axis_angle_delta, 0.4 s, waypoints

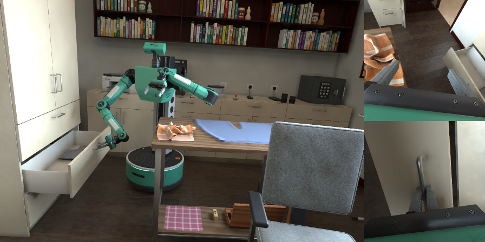R 559 -178 167, 54 -74 -40, 21 -35 91, 10. L 517 290 651, 77 0 -64, 0 -100 1, 109. Base. Camera 1874 1214 909, -86 -43 -26, -46 88 6

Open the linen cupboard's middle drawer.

right position: -0.5 1.5 -0.2; rotation: -0.03 0.80 0.60 2.0; gripper: 0.0
left position: 0.1 0.0 0.0
base: 0.0 0.0 0.0
